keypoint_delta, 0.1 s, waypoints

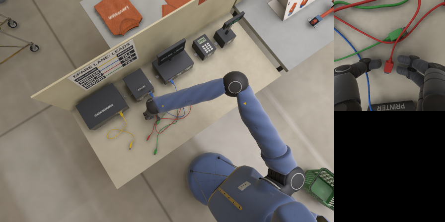R -74 1333 211, 2 100 -7, -92 -1 -40, 35, tips 0 -30 159, 15 27 161, -15 28 161. Base. Camera 1339, 1 99 17, 100 -1 0

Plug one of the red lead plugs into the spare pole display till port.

R500499500493500497506501503t500506500i500494500m500494500 B500500500
